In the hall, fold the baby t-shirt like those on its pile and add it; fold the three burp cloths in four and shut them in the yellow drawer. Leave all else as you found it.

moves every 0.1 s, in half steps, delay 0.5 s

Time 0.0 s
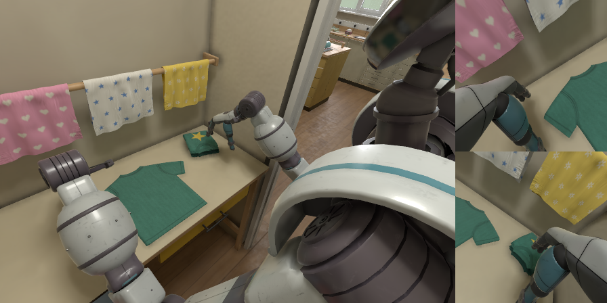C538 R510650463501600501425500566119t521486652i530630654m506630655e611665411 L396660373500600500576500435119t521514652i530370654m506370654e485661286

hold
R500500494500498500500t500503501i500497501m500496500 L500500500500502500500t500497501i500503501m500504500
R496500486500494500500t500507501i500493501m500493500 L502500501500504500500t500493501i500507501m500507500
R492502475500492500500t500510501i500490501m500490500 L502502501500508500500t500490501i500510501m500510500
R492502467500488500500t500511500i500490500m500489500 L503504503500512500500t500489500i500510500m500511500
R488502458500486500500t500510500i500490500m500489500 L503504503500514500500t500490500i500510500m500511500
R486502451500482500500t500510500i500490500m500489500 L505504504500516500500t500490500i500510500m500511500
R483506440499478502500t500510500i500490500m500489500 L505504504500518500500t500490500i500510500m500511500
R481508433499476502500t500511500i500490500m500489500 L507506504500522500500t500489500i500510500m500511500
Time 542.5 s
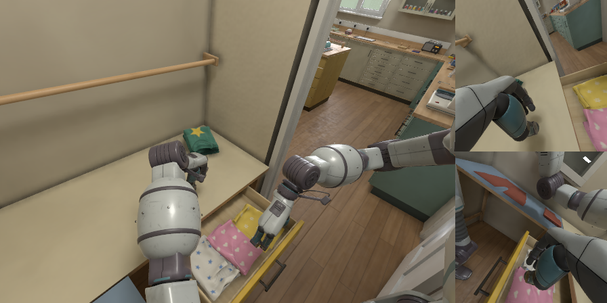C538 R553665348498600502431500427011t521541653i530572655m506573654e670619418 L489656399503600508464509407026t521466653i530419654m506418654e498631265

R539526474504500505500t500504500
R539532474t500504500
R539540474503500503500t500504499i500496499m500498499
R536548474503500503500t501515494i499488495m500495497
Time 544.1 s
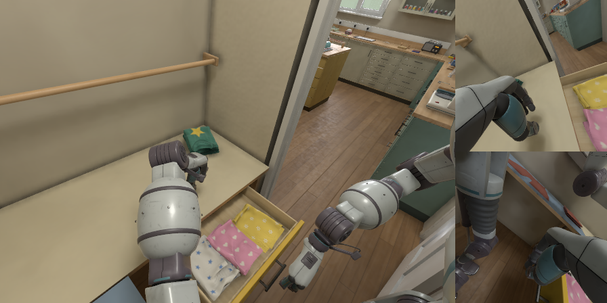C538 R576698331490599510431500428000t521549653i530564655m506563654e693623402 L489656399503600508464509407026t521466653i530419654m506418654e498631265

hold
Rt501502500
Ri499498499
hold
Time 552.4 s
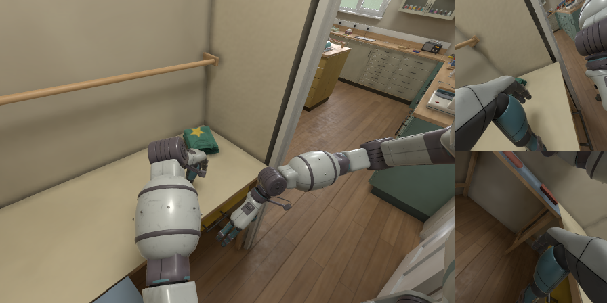C538 R533694376487598513427499431119t521486652i530630653m506631655e663618420 L488650397503600508469509405113t521509653i530376655m506374655e497630264

R514458507495508497500 L497488497500496500500
R515462508495508497500 L497488497
R514462509495508497500 L497488497500498500500
R512460508493508498500 L497486500500498500500
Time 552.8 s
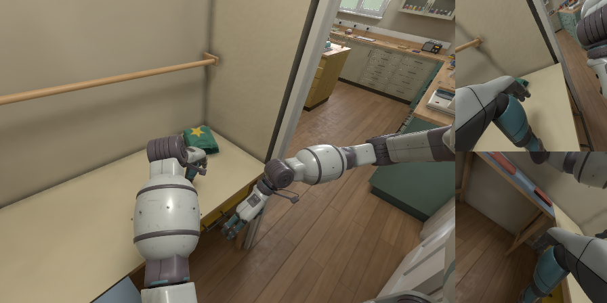C538 R537685377490599509424498435119t521486652i530630653m506631655e667614423 L487647397503600509471510405119t521514652i530370653m506370655e496630263

R514460509493506498500 L497486500500496500500
R512462511493506498500 L497488497
R511464509493506498500 L497490497500498500500
R511468509496506498500 L499492498502498499500
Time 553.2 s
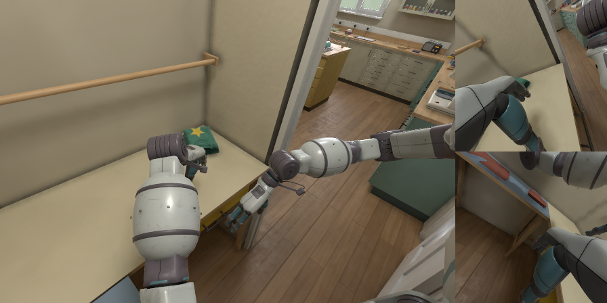C538 R540676379492600506420498440119t521486652i530630653m506631655e671610425 L486645396503600509473510404119t521514652i530370653m506370655e496630263

R508472509496506498500 L499492498
R507476508496506498500 L499492498500498500500
R504480507 L499494498
R504484505499502498500 L499496498500498500500
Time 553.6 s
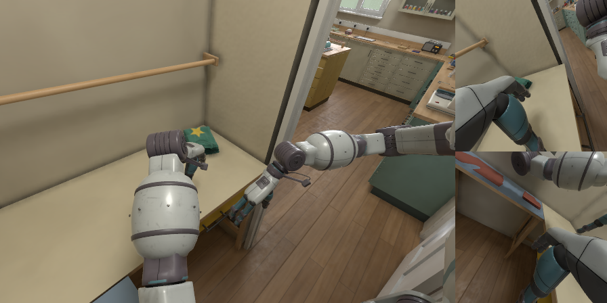C538 R543668380494600501417496444119t521486652i530630653m506631655e674605427 L486642396503600510475510404119t521514652i530370653m506370655e495629262

R503490503499502498500 L499498498
R501494502 L500496500
hold
hold
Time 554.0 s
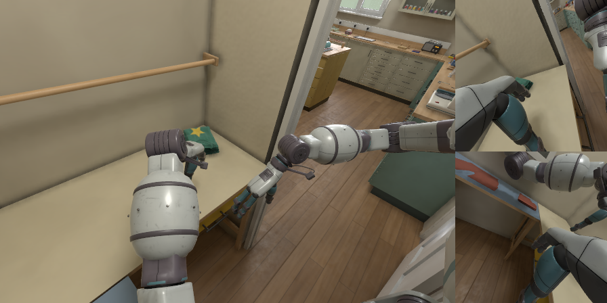C538 R545662382495600499415495448119t521486652i530630653m506631655e676602428 L486641396503599510477511403119t521514652i530370653m506370655e495629262

hold
hold
hold
hold
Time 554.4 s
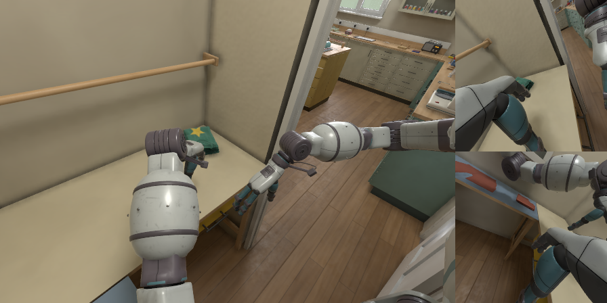C538 R545660382496600498414495449119t521486652i530630653m506631655e677602429 L485640395503599510477511403119t521514652i530370653m506370655e495629262

hold
hold
hold
hold
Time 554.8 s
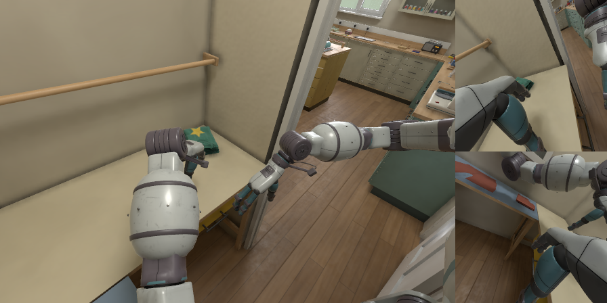C538 R545660382496600498414495449119t521486652i530630653m506631655e677602429 L486640396503599510477511403119t521514652i530370653m506370655e495629262

hold
hold
hold
hold
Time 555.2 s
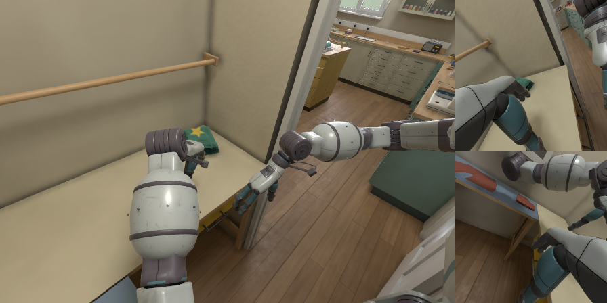C538 R545660382496600498414495449119t521486652i530630653m506631655e677602429 L486640396503599510477511403119t521514652i530370653m506370655e495629262

done
